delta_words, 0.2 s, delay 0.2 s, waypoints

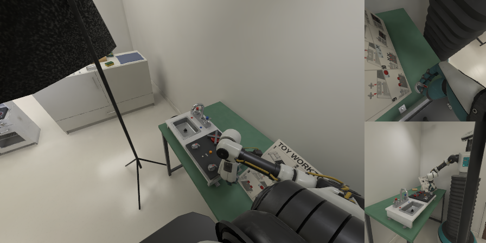R 246 651 297, 44 88 20, -39 39 -84, 8, tips 15 34 125, 24 56 126, 7 57 125, -10 42 56, -22 41 51. Base. Head -30 44. Camera 1551, 0 70 72, 100 0 0

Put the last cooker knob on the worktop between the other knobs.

R left 11 up 30 away 15 tipaway 11 cw 17 tipright 5 close 8t503511497i499494498m500496498r500500500l501498501 B500500500 E501500
